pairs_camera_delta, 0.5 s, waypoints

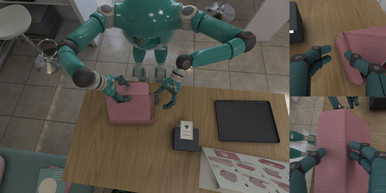R -84 -24 754, 58 18 80, 4 97 -25, 48, tips 0 -33 145, 12 32 147, -12 32 147. L 86 39 814, -38 82 43, -91 -42 -1, 26, tips 0 22 146, 12 -21 146, -12 -21 147. Base. Camera 891, -5 -37 -93

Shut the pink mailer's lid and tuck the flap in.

R: position x=+1 y=+1 z=+0 rotation rx=-0.1 ry=-0.1 rz=+0.1 grip=-1 thumb thumb_x=+0 thumb_y=+1 thumb_z=+1 middle middle_x=+0 middle_y=+0 middle_z=+0 | L: position x=-21 y=+49 z=-40 rotation rx=+18.7 ry=-3.9 rz=-4.4 thumb thumb_x=+0 thumb_y=+0 thumb_z=+0 index index_x=+0 index_y=-1 index_z=+0 middle middle_x=+0 middle_y=+0 middle_z=+0 | base forward=+0 left=+0 turn_left=+0.0
